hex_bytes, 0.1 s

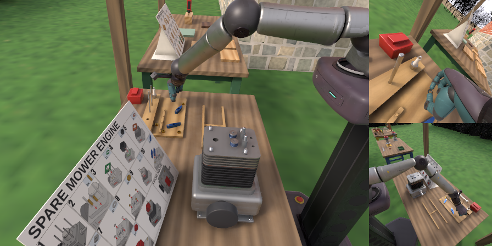R -44 595 1003, 0 100 0, -21 0 98, 3, tips 18 33 106, 18 59 108, 7 44 63, -10 41 57, -22 41 51. Base. Camera 628, 1 59 81, 100 -3 0

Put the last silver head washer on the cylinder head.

7FE7FE7F88007FE7AAFFF80080080080080080080080080080180D7F2800800800800800800
